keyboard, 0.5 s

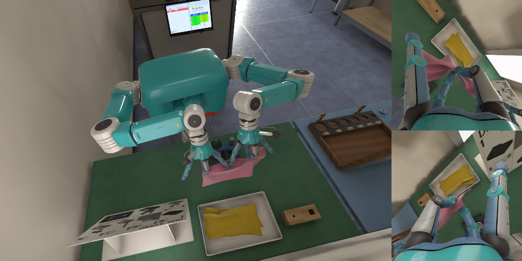R -6 627 267, 14 87 -48, -24 50 83, 0, tips 0 -6 121, 83 0 119, 0 6 118, -82 0 119. L 162 624 316, 13 87 -48, 23 -50 -84, 0, tips 0 4 121, 83 0 119, 0 -9 120, -76 0 122. Base. Camera 980, -6 81 58, 100 7 0

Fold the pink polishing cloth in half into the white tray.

R> d29 f59 s81 k10 e2 l3 L> d31 f59 s89 k10 e2 l3 x1
